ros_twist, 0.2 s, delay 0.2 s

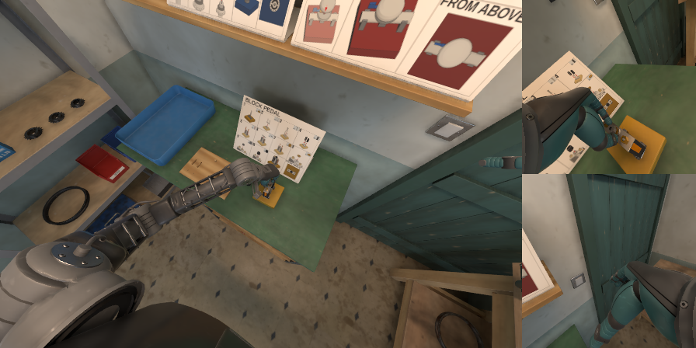R 539 -258 612, 49 29 -82, 50 -87 0, 96, tips 15 -12 123, 21 106 124, 4 106 125, -13 107 122. L 491 151 147, 0 0 -100, -90 43 -1, 9, tips 15 -30 124, 15 -64 125, 6 -43 73, -10 -40 65. Base. Head 31 64. Camera 213 31 846, 38 22 -90, 51 -86 0

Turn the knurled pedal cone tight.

right_twist: {linear: {x: 0.000, y: 0.000, z: 0.000}, angular: {x: 0.00, y: 0.00, z: 0.00}}
right_gripper: {position: 0.096}
right_thumb: {thumb_x: 0.000, thumb_y: 0.000, thumb_z: 0.000}
right_index: {index_x: 0.000, index_y: 0.000, index_z: 0.000}
right_middle: {middle_x: 0.000, middle_y: 0.000, middle_z: 0.000}
right_ring: {ring_x: 0.000, ring_y: 0.000, ring_z: 0.000}
left_twist: {linear: {x: 0.000, y: 0.000, z: 0.000}, angular: {x: 0.00, y: 0.00, z: 0.00}}
left_gripper: {position: 0.004}
left_thumb: {thumb_x: 0.000, thumb_y: -0.016, thumb_z: 0.000}
left_index: {index_x: 0.001, index_y: 0.016, index_z: 0.000}
left_middle: {middle_x: 0.000, middle_y: 0.000, middle_z: 0.000}
left_ring: {ring_x: 0.000, ring_y: 0.000, ring_z: 0.000}
cmd_vel: {linear: {x: 0.000, y: 0.000}, angular: {z: 0.00}}
head: {pan: 0.00, tilt: 0.00}
